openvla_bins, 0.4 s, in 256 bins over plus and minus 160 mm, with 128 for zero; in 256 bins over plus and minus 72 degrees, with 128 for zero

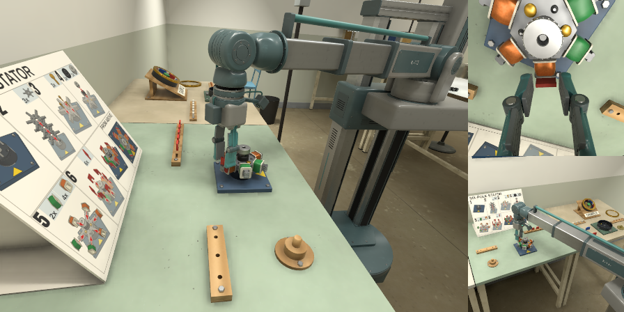R -22 2 587, -8 88 46, 61 41 -68, 31. Camera 1204, 7 -88 -47

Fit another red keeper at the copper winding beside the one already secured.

129 116 122 128 128 128 82
